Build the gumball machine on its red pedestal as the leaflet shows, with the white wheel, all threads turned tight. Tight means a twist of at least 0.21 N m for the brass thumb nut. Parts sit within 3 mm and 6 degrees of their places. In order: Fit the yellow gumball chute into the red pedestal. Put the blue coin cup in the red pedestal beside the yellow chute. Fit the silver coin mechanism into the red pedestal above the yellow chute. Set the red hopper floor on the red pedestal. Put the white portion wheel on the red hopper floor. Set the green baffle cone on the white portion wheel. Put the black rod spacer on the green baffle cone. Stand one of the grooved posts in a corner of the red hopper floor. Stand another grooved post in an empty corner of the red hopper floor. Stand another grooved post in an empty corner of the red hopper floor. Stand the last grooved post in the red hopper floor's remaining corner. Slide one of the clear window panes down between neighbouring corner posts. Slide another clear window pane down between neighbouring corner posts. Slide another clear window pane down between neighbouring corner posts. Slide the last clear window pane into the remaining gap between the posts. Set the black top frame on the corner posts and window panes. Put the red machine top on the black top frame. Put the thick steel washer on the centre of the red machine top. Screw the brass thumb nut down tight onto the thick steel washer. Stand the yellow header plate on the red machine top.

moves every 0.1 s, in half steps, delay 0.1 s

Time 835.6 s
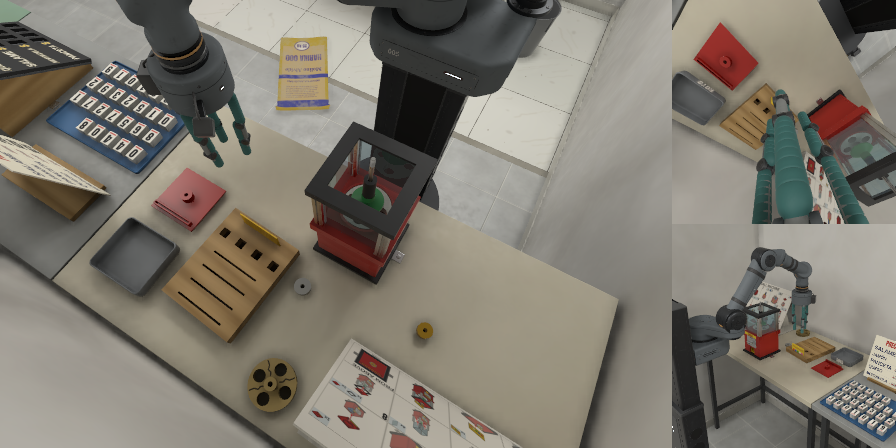C565 R442634350501600501553499585046e477538392

R413556506
R415558507
R417562506
R420568504
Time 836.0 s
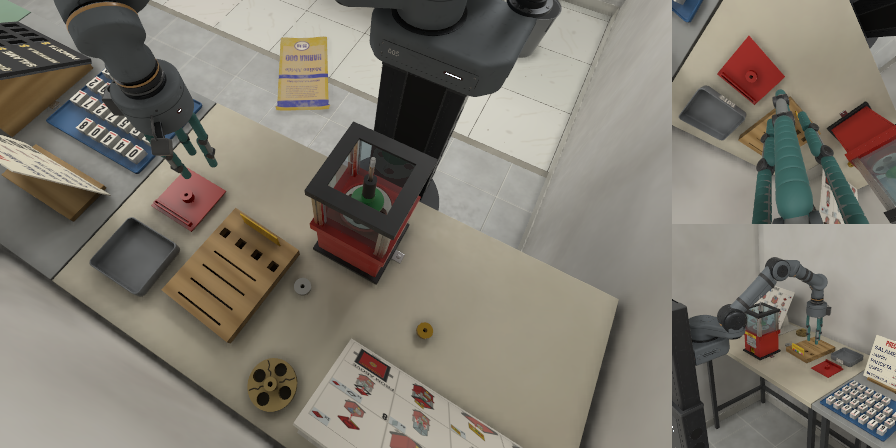C565 R423647352501600500553499585046e464550387

R426572504
R439576501
R456574500
R477560500499502502500e480550496
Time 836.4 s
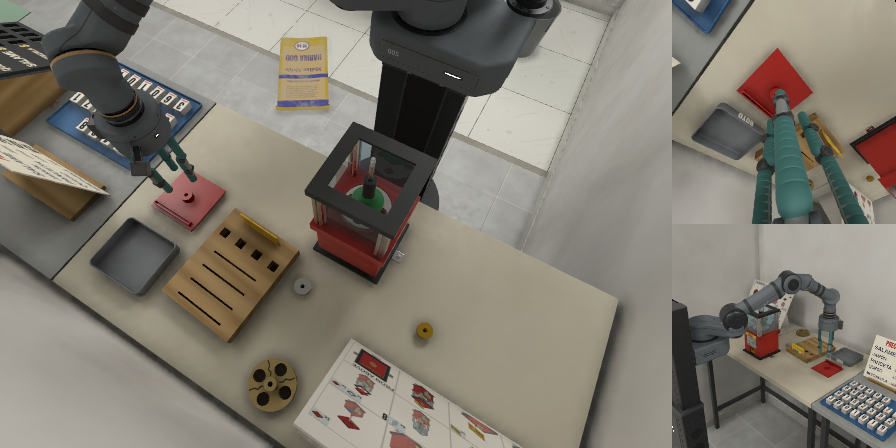C565 R410664354501600501553499585046e453564384

R492542498
R499522498
hold
hold
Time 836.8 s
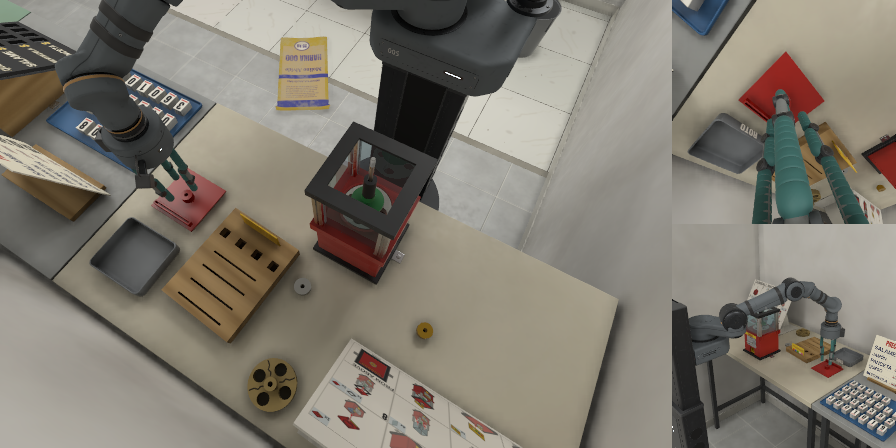C565 R409670353500600500554500584046e451569384

hold
hold
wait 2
R502522499
R502544501
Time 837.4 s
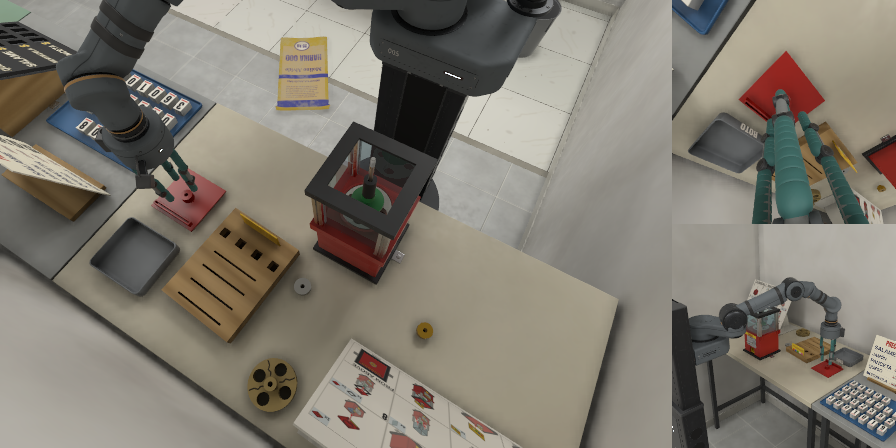C565 R409670353500600500554500584046e451570384

R500548500
R501538498
R501520498498502501500
R500504500
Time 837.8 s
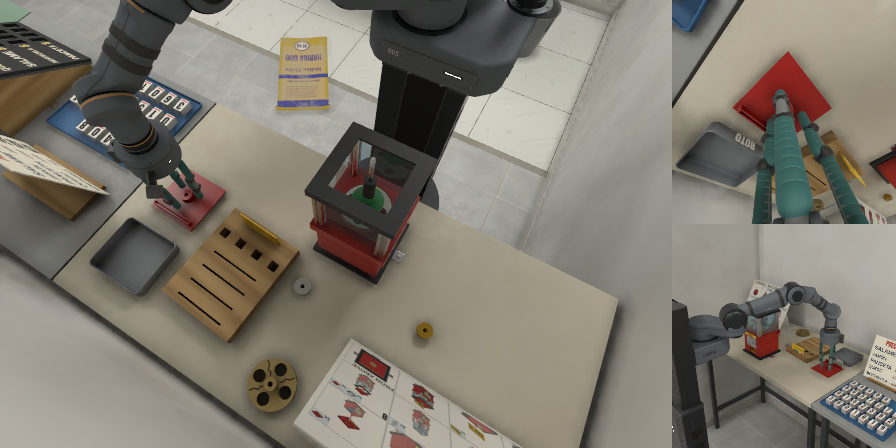C565 R409679353500600500554500584046e450575383

R499498502500500500500
R500500500500498500460
R501502498500500500460
R500500500500500500460
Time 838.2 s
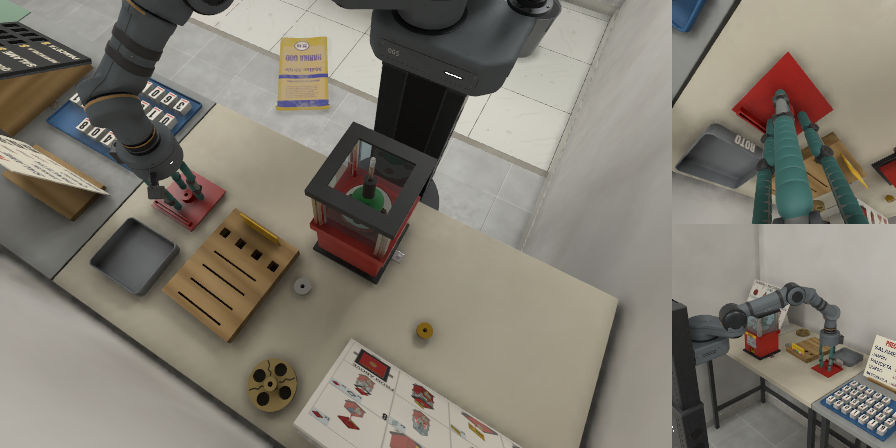C565 R409680353500600500554500584043e450575383

R500498500500500500460
hold
R500500500
hold
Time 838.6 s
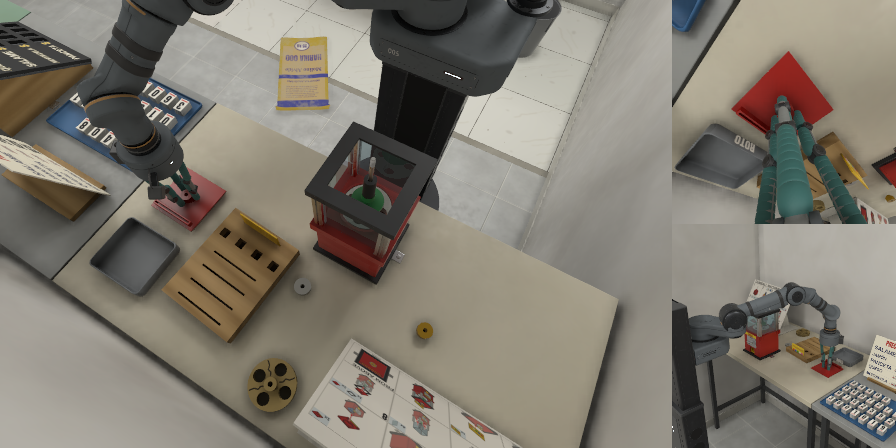C565 R409679353500600500554500584026e450575383

hold
hold
hold
R502478501
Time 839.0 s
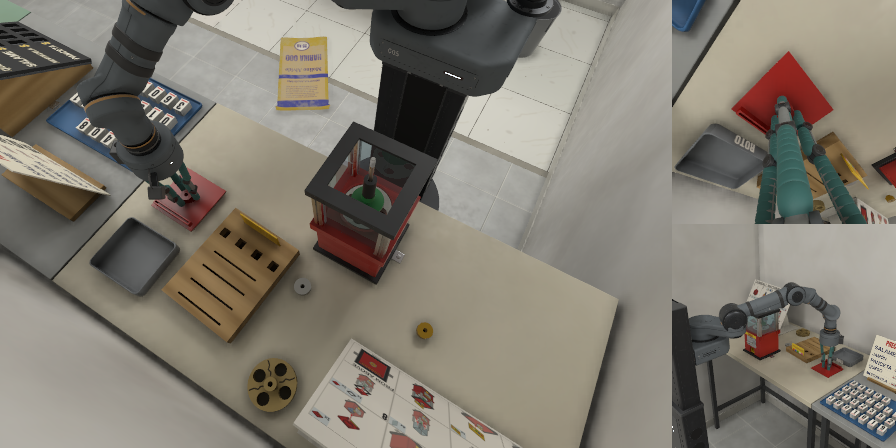C565 R409679353500600500554500584025e450575383

R504452499
R518430497
R533420493
R549416487
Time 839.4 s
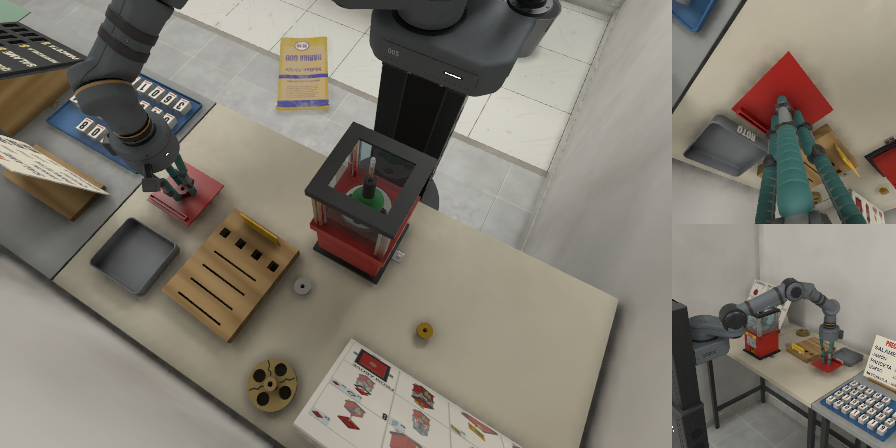C565 R411668352499600499554501584025e455564384

R560420486
R567424484501498498500
R569426482e549450510
R571428483
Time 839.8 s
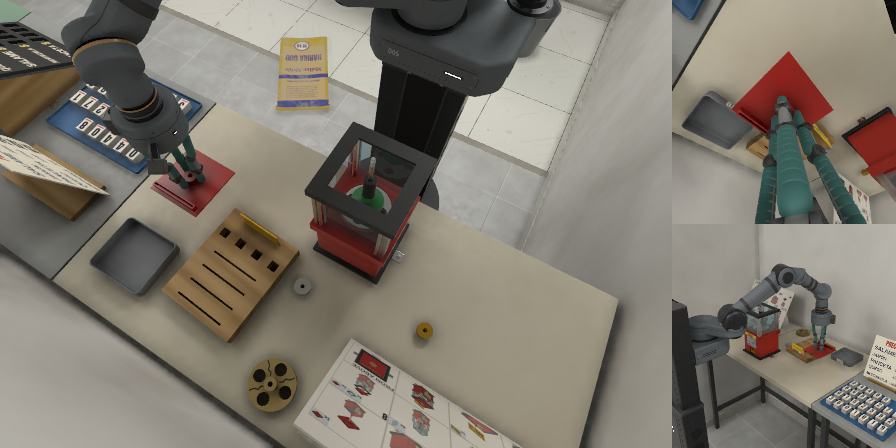C565 R425650349499600499554501584025e466550387

R573432483
R574434480
R577434478
R579436479502498499500
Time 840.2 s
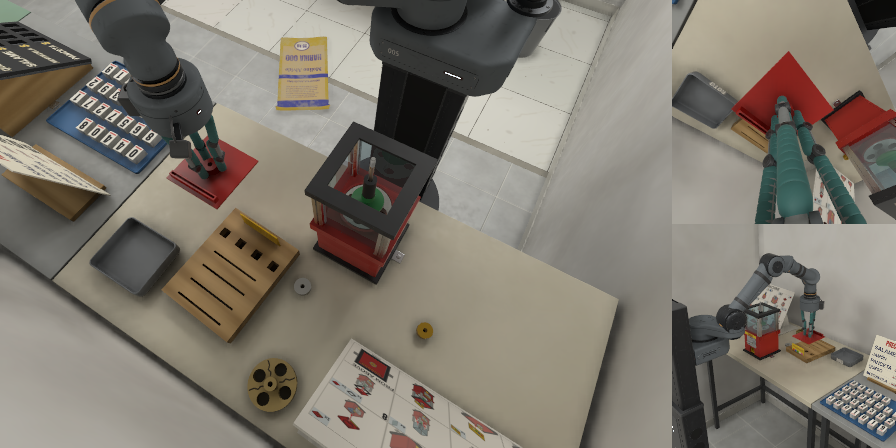C565 R441635345499600499554501584025e478539389

R579438479
R579440479
R581440479
R581440479
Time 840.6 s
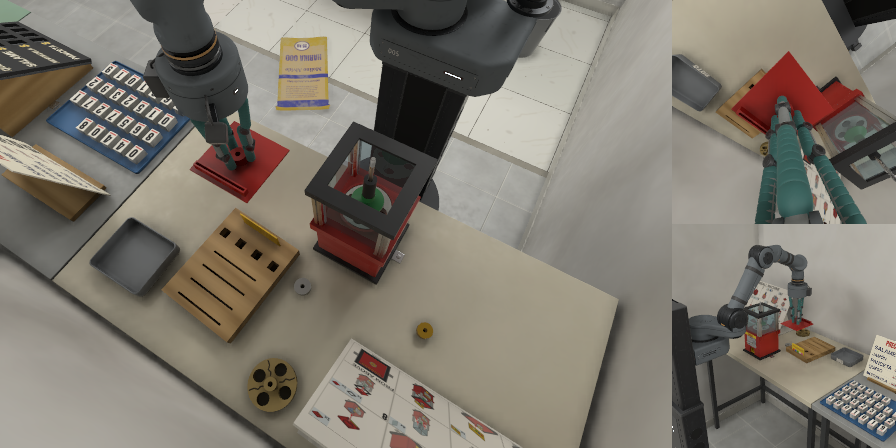C565 R461620339500600499553501585025e488532390

R581442477
R583444478
R583446478501498498500
R584448476
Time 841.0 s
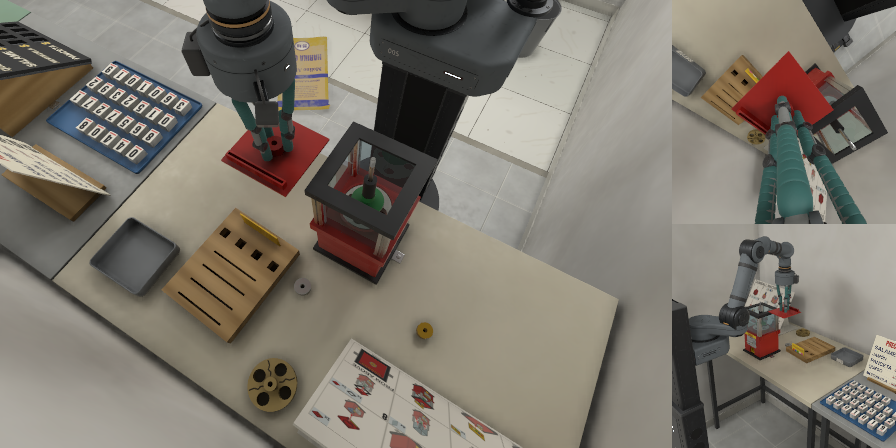C565 R477608335500600499553501585025e497527391

R586450477
R588456475
R590462476
R583478478
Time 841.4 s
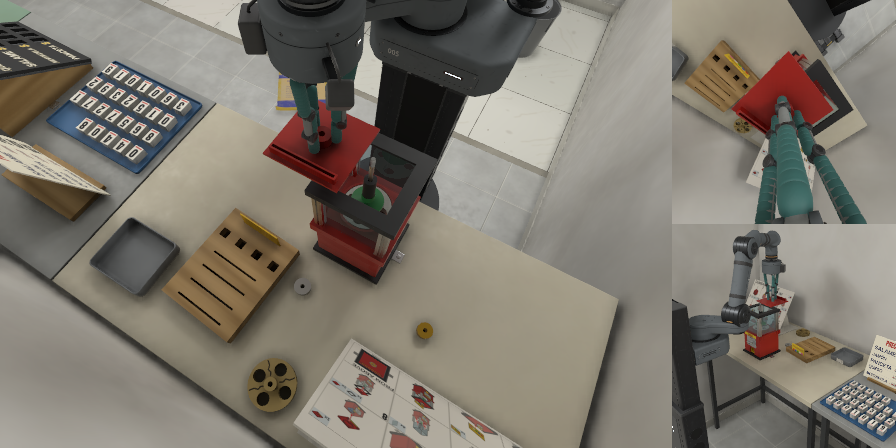C565 R496598330500600499552500585025e505525388

R574498481500498500500
R549516487
R523526494
R504518499
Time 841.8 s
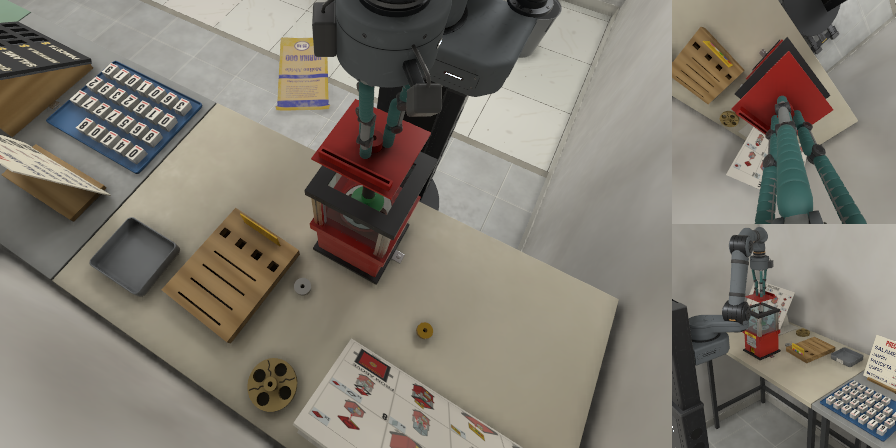C565 R510598326500600500551500586025e509525385

R500506500
R500500500
hold
hold
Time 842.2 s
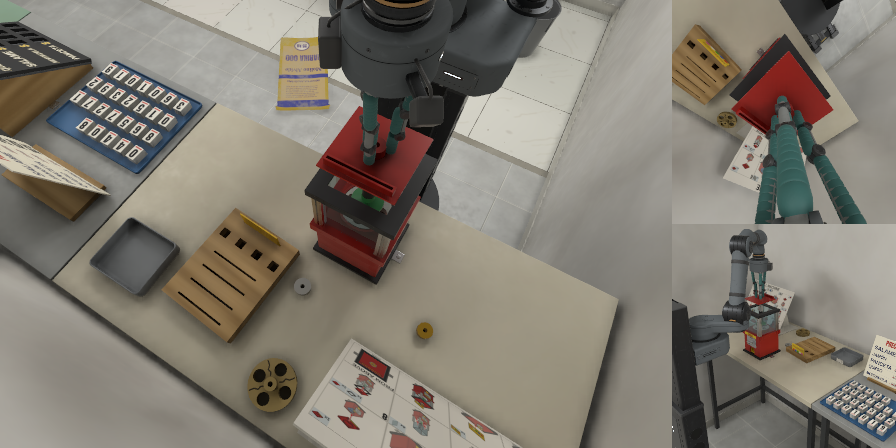C565 R510600326500600499551500586025e509525385

hold
hold
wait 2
R500508500
R498518499500498500500
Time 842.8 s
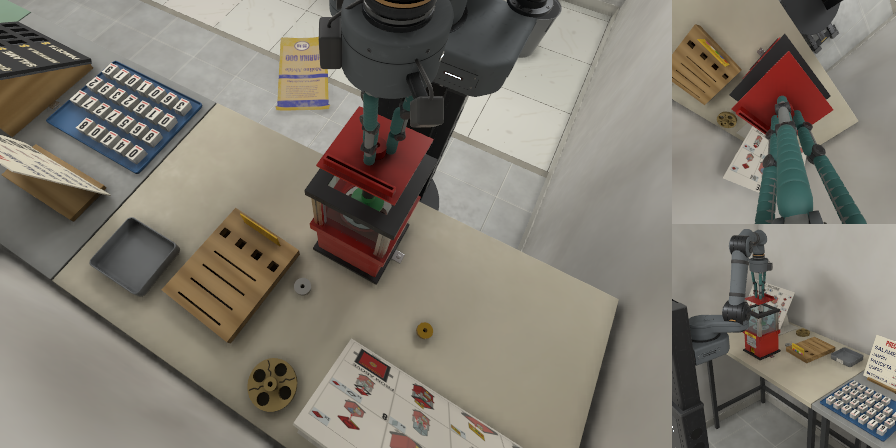C565 R510601326500600500551500586025e509525385

R498516499e494510498
R500510500
R499508502
R500508500
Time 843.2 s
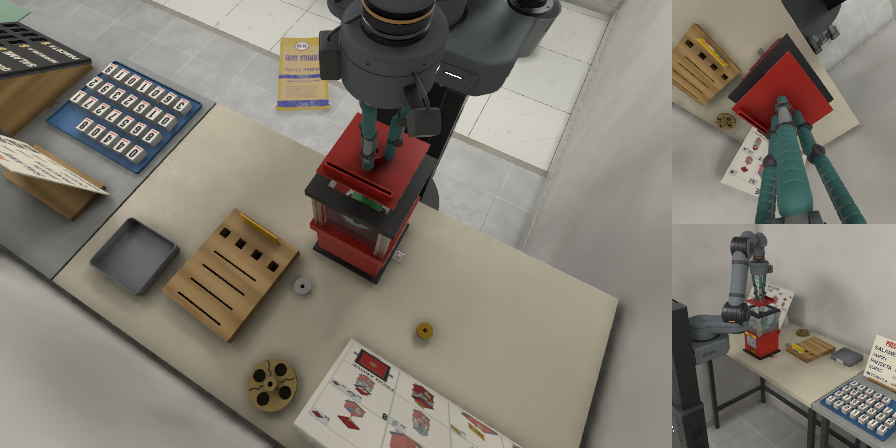C565 R510604326500600499551500586025e508527385

hold
hold
hold
R502510501
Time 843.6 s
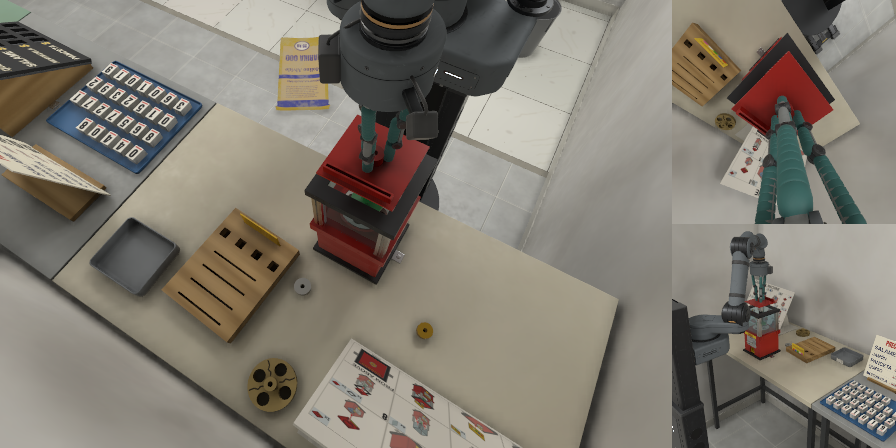C565 R510605326500600500551500586025e508527385

R502520501
R500518500
R501508498
R502506501
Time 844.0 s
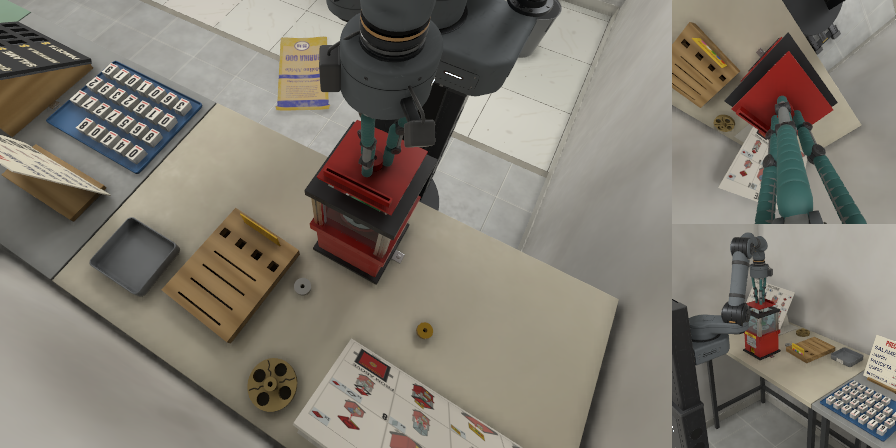C565 R510608326500600500551500586025e508527385

R502508501
hold
hold
R501506498
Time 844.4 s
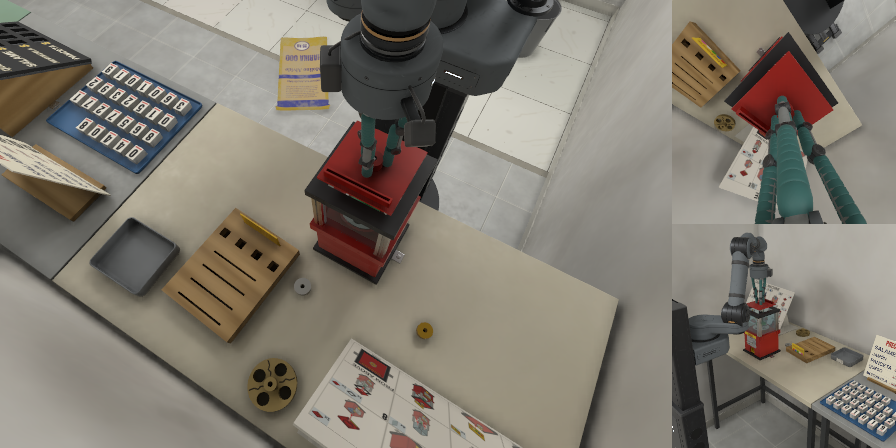C565 R510608326500600499551501586025e508527385

R499504498501498498500
R501504498501486498500
R501506496500478500500
R503506497500496500500
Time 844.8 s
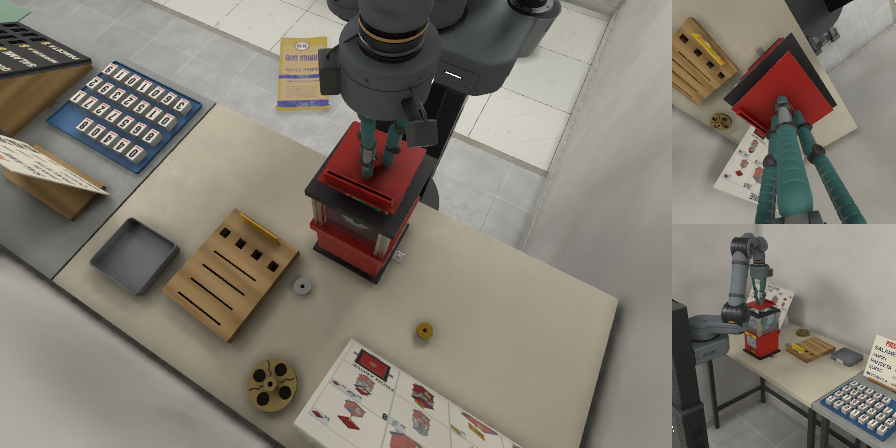C565 R510608326501600500543500590025e508527385

R504508499500514500500
R504508501500502500500
R503510503501486498500
R501510502501498498500
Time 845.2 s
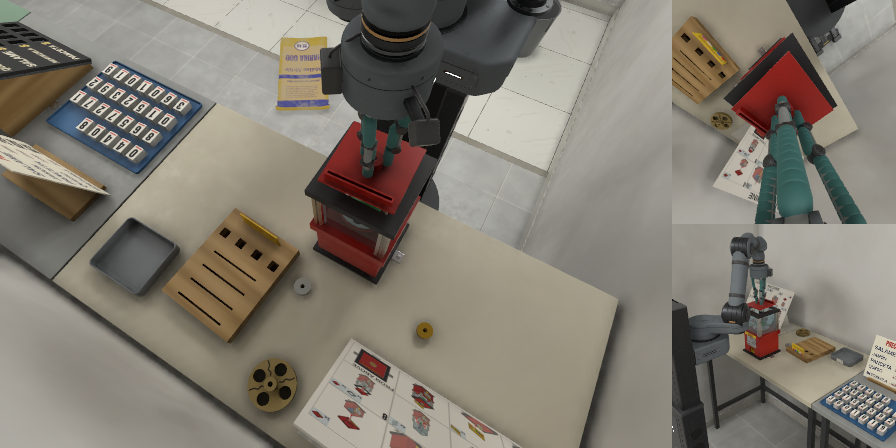C565 R510608326500600499543501590025e508527385

R499512502502514499500
R498512499502502499500
R499512498502486499500
R499514496500498500500
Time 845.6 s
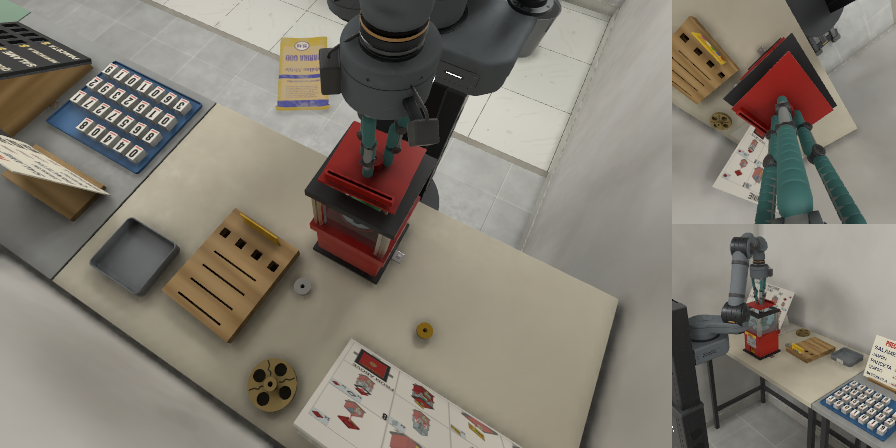C565 R510608326501600500543500590025e508527385

R501514496500516500500
R501514498500516500500
hold
hold
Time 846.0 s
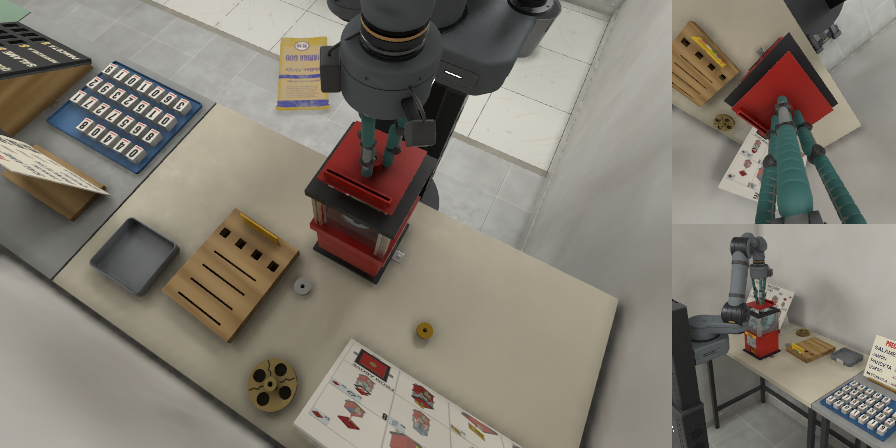C565 R510608326500600499550501586025e508527385

R500504500
R500496500
R502492499
hold
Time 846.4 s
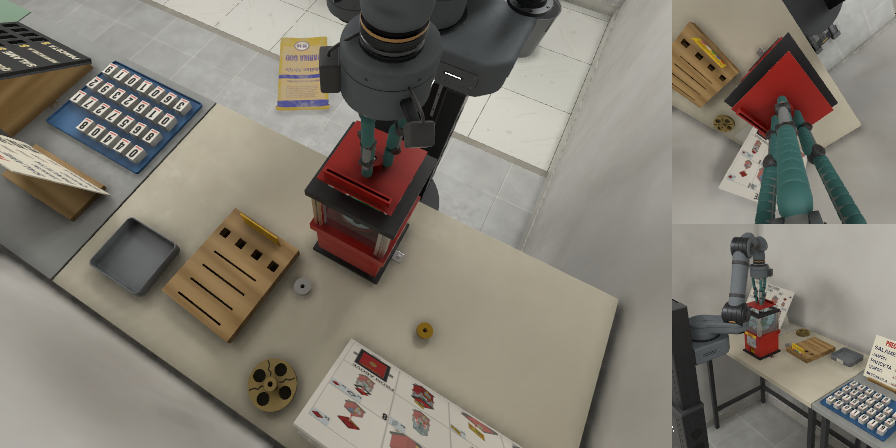C565 R510608326500600500551500586025e508527385

R502500499
R502506499
R502508499
R502508499
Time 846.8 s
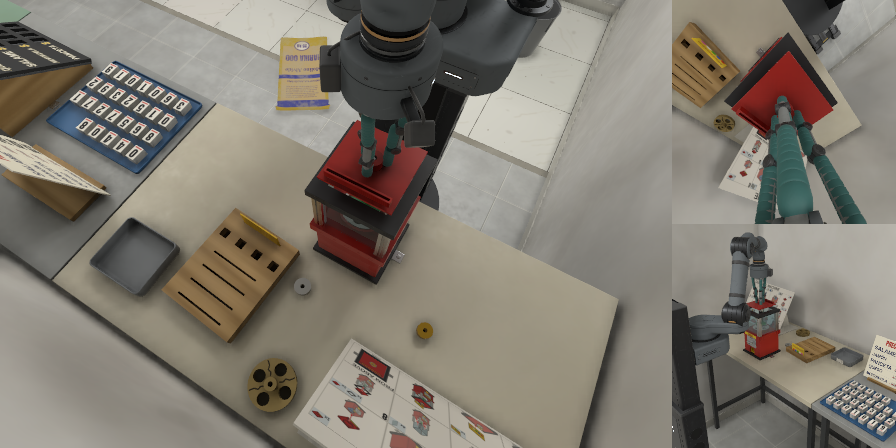C565 R510608326500600499551500586025e508527385

hold
hold
R501506496
R501504496501498498500
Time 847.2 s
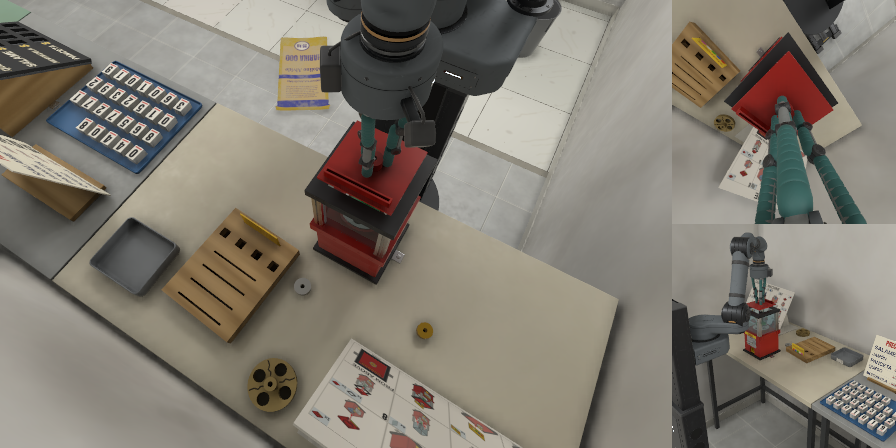C565 R510608326500600500551500586025e508527385

R503504497500486500500
R505506497500478500500
R504506499500496500500
R504508501501514498500
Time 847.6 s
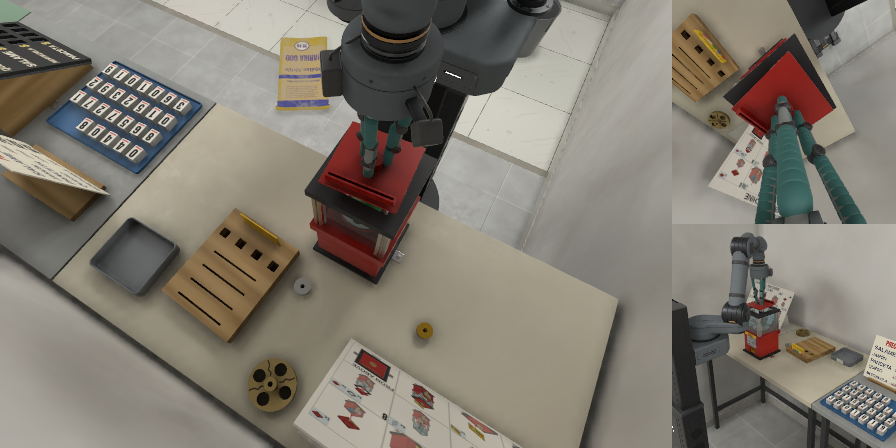C565 R510608326500600500545500590025e508527385

R502508501501502498500
R502510501501486498500
R500510500500498500500
R499512498500514500500
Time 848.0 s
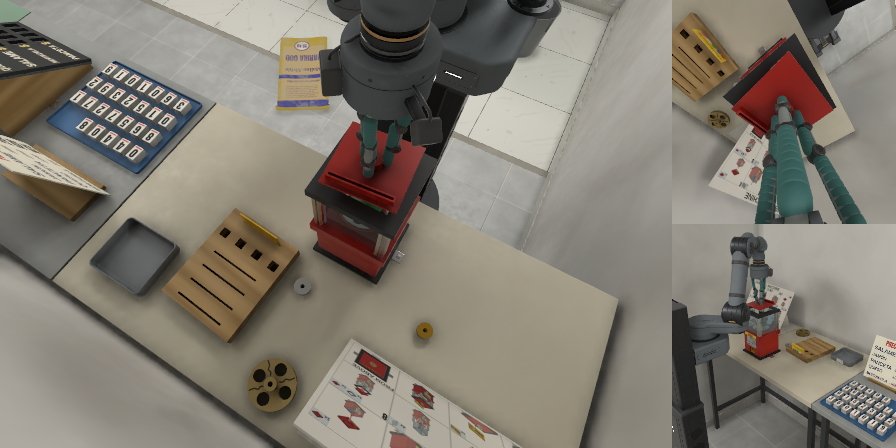C565 R510608326500600499544501590025e508527385

R501512496501502498500
R501512496502486499500
R503514497502498501500
R505514497500516500500
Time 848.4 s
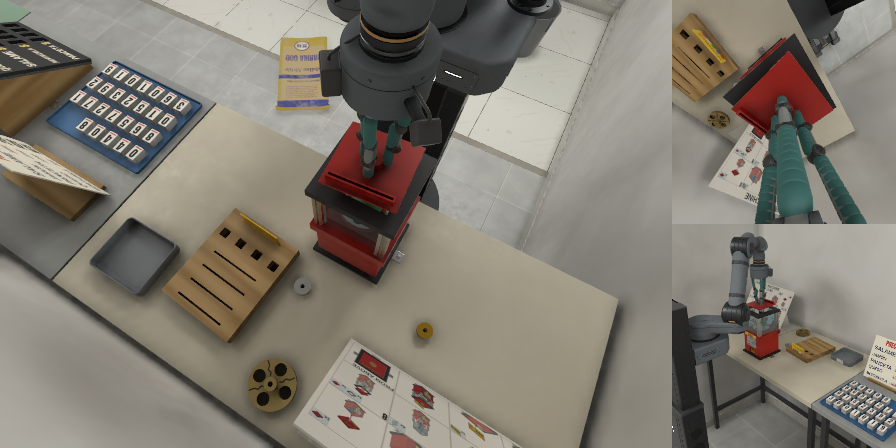C565 R510608326500600500545500589025e508527384

R502514499501516498500
R502516499501506498500
hold
hold
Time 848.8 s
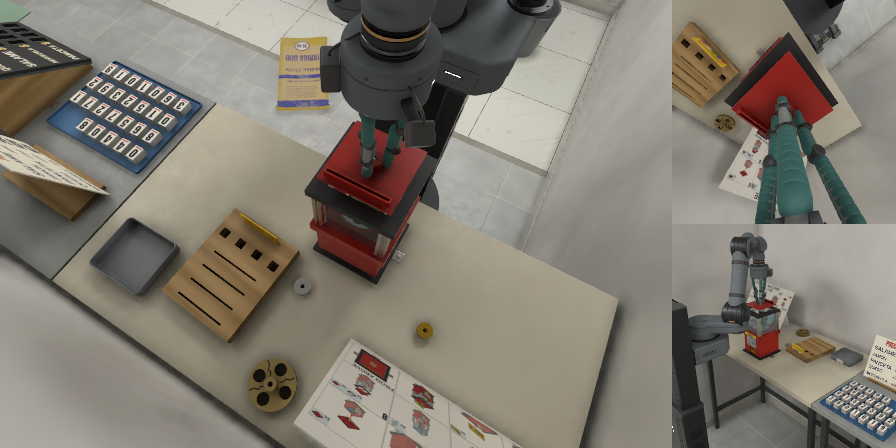C565 R510608326500600499551501586025e508527385

R502504499
R502496499
R500492500
hold
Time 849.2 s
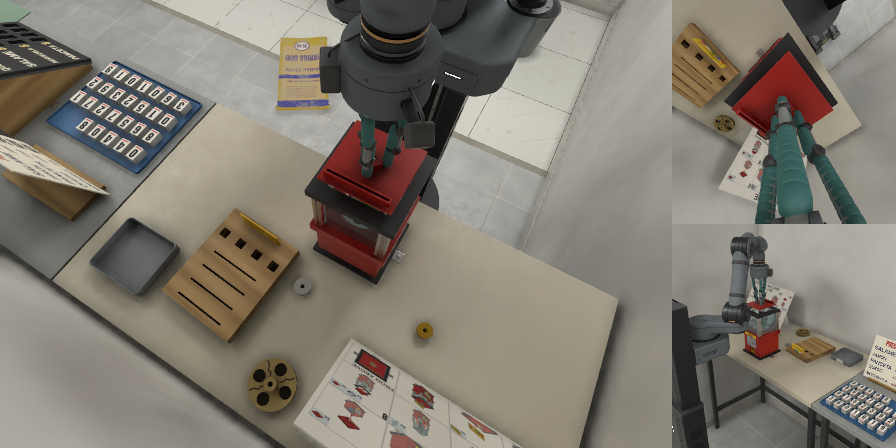C565 R510607326500600500551500586025e508527385

R500500500
R498508499
R498510499
R500508500
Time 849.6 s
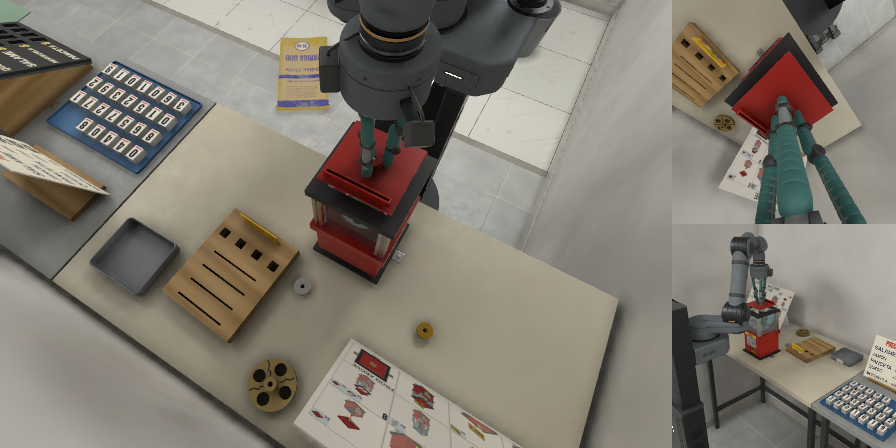C565 R510608326500600500551500586025e508527385

hold
hold
R500500500
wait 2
R500504500
R500506500
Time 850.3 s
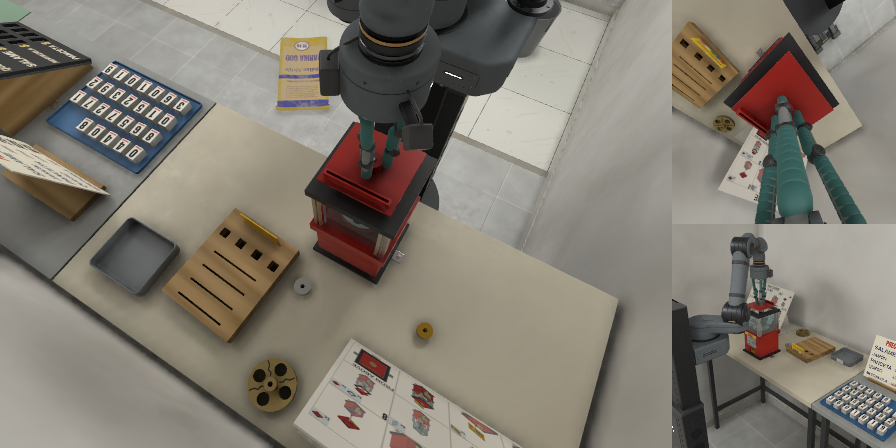C565 R510609326500600499551500586025e508527385

R500504500
hold
hold
R498504499499500504500
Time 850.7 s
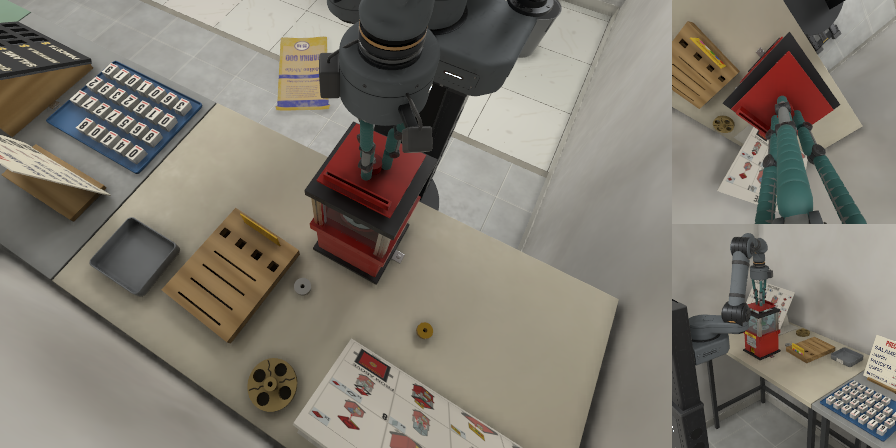C565 R510610326500600499551500586025e508527385

R498508499498500506500
R498508499
R496508499499500502500
R498506499
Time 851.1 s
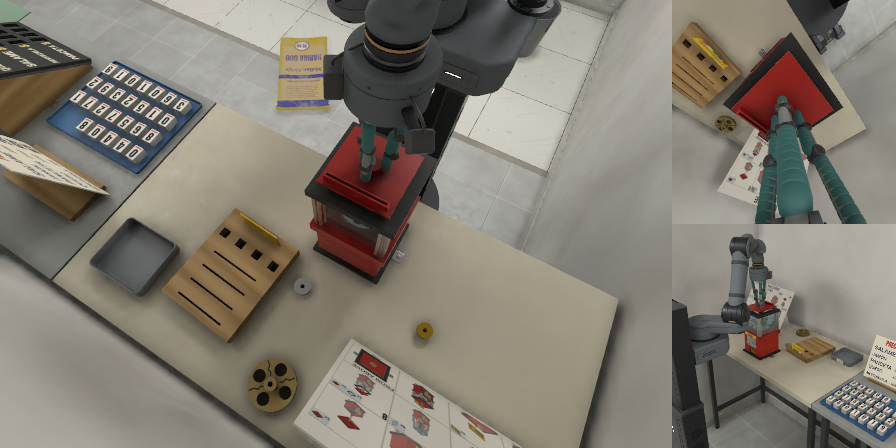C565 R510612326497600499551502586025e509527385

R498504499
R502502501501500498500
R504502499502500494500
R504502499502500492500
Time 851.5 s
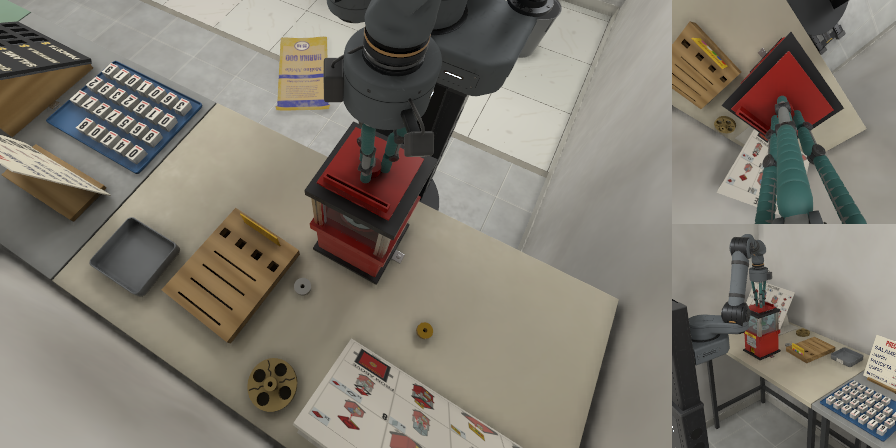C565 R510612326500600500551500586025e509527385

R502502501502500492500
R502504501501500496500
R500508500500500500500
R500512500499500502500
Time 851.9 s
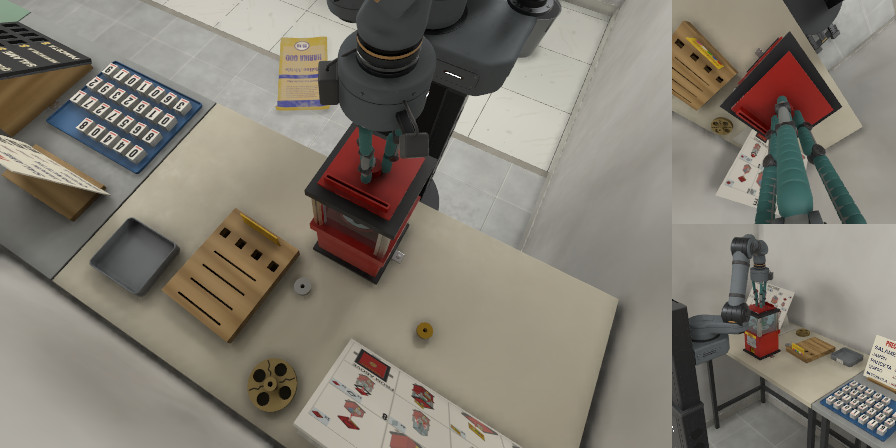C565 R510613326501600500551500586025e508528384

R500512500
R500512500
hold
hold
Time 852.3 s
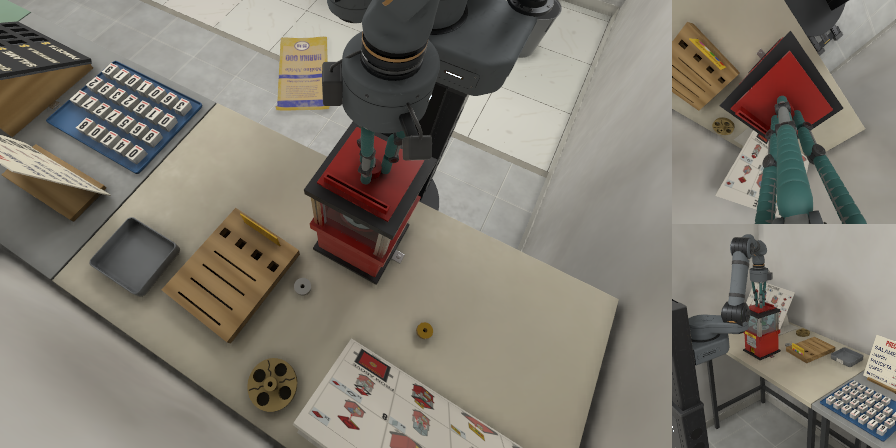C565 R510613326499600500551500586025e509528384

R500498500
R500486500
R500484500
hold
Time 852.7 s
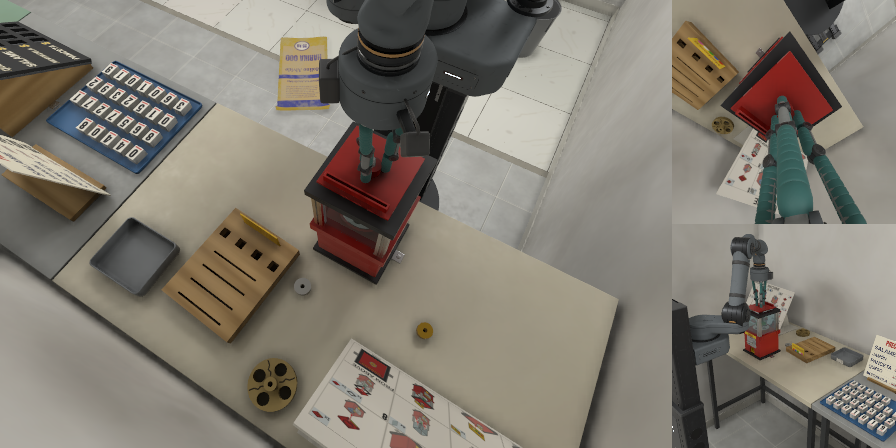C565 R510611326501600499551500586025e508527385

hold
hold
R500500500501500496500
R502500501502500492500
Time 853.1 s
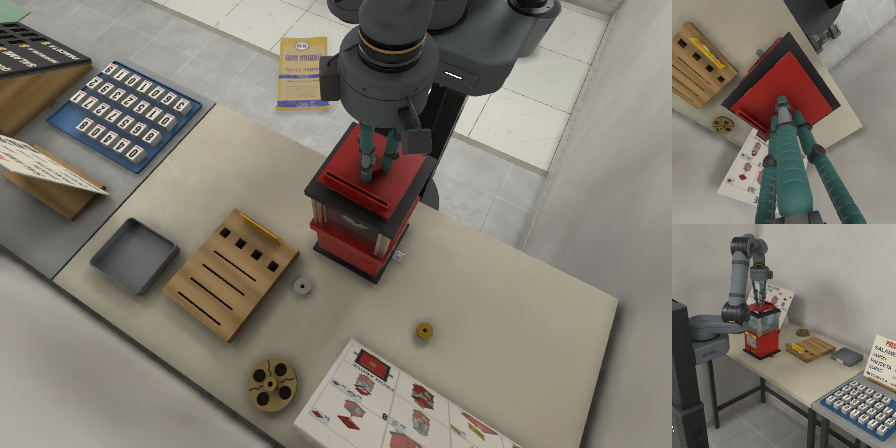C565 R510611326502600500551499586025e508527384

R502504501
R502508501501500498500
R504506501
R502504501
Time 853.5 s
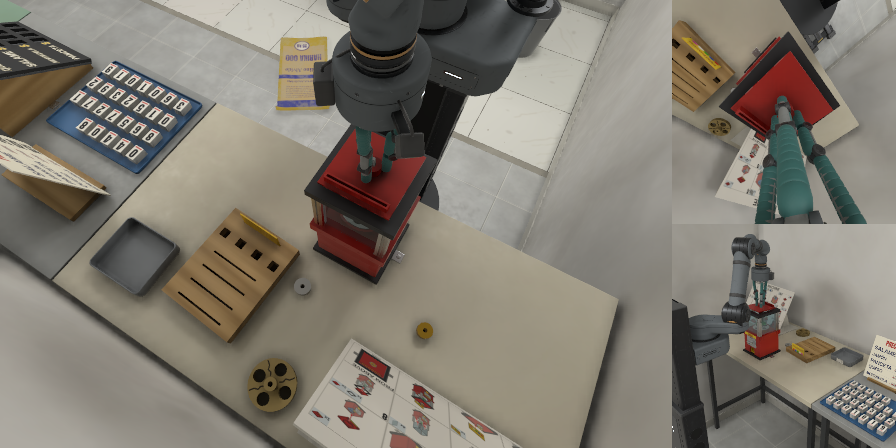C565 R510612326504600500551498586025e507528384

R500502500499500502500
R496502499498500506500
R496502499498500508500
R498502499498500508500
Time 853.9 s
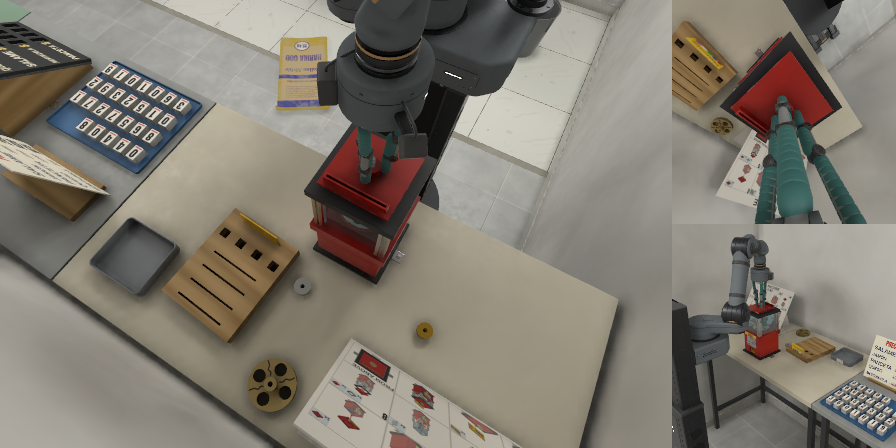C565 R510613326500600500551500586025e508527384

R500502500499500502500
R501504498501500496500
R501508498
R502510501
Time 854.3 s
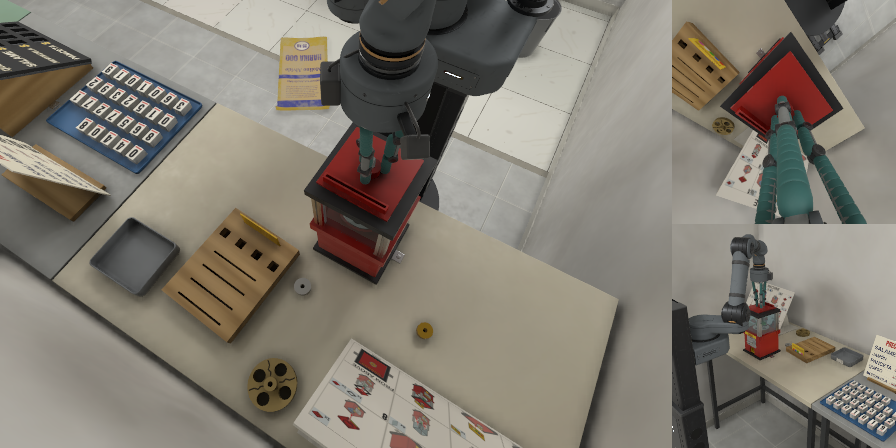C565 R510613326499600500551500586025e508527384

hold
R500510500
R500510500
hold
R500508500
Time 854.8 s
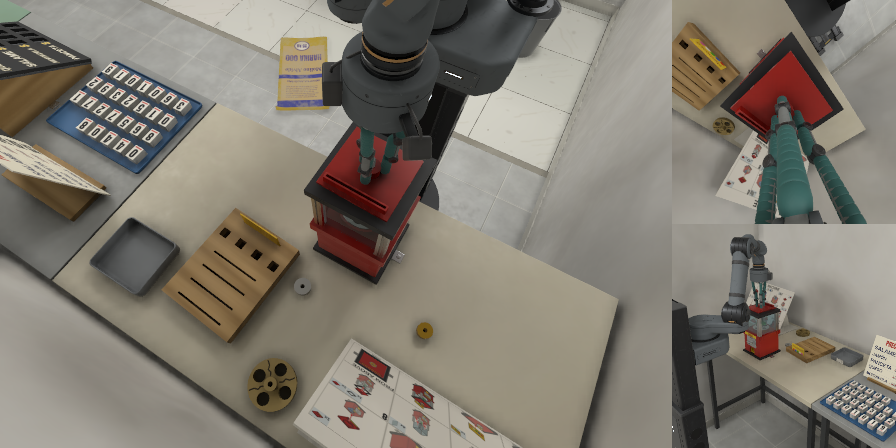C565 R510613326499600500550501586025e509528384

R500496500
R500486500
R500486500
R502492501
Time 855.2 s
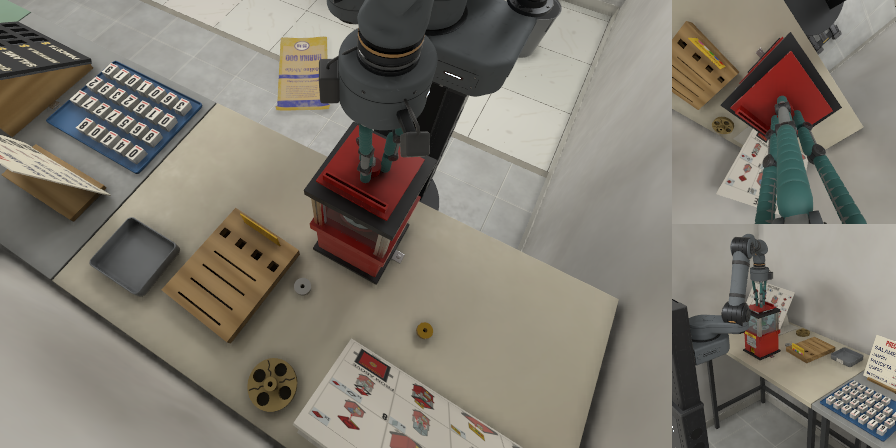C565 R510611326501600500551500586025e508527385

R500498500500500500500
hold
R500500500
R500498500504498501500
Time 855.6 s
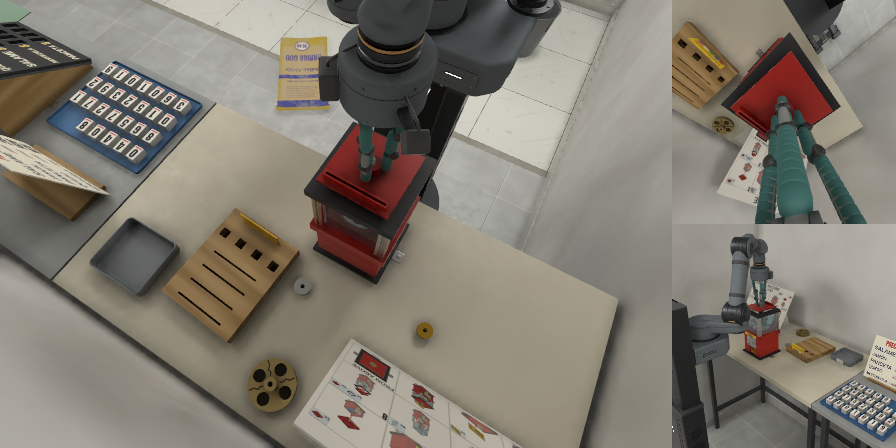C565 R510611326501600500551500586025e508527385

R501498502510498503500
R499504502508498502500
R499508502
R499506502
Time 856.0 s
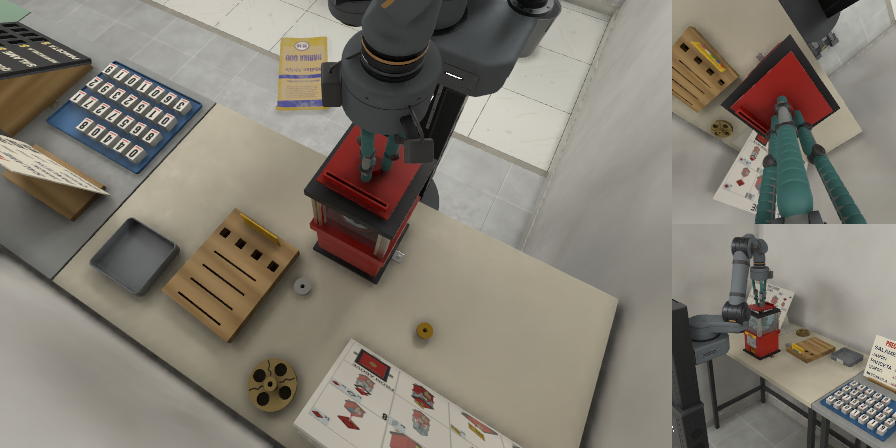C565 R510612326500600504549497587025e509528382

R499504502
R501504498496500499500
R501502496492500498500
R501500496490500497500
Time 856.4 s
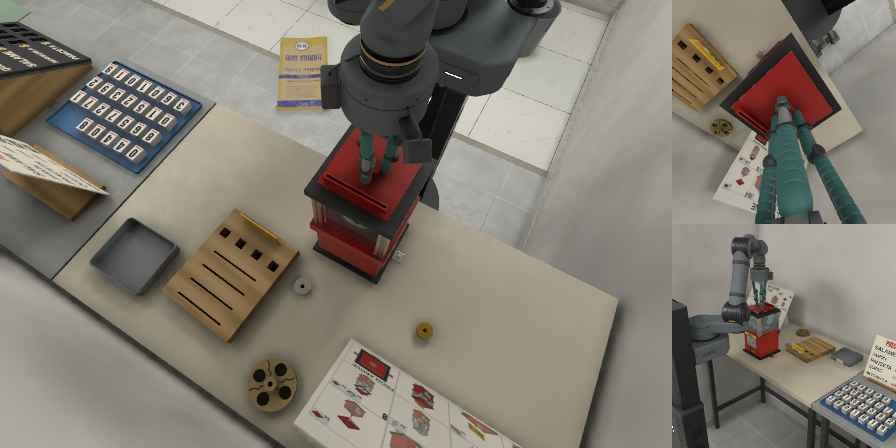C565 R510613326500600501549499587025e508527383

R501500498490500497500
R501504498498500499500
R500506500506500502500
R500510500
